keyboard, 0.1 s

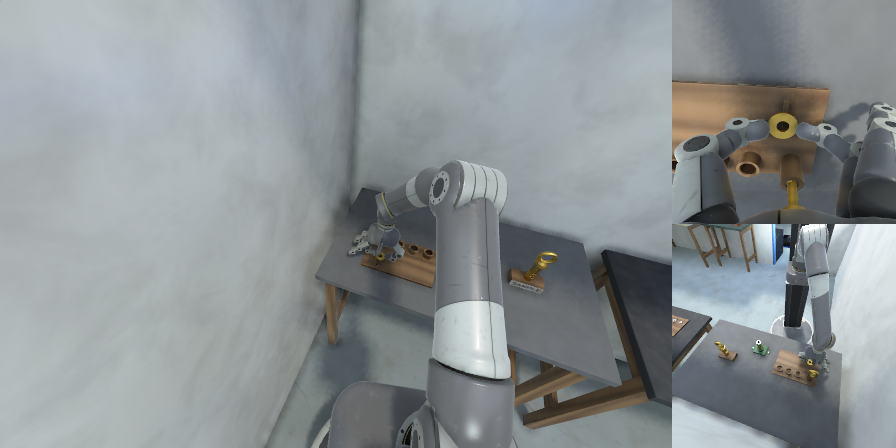R 173 865 638, 0 100 0, -93 0 38, 32, tips 0 -30 158, 30 114 166, 0 25 160, -30 114 165. Base. Camera 906, 0 73 68, 100 0 0

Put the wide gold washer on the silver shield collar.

> d17 r12 s6 e2 x15 index 0 -1 1 ring 0 -2 1
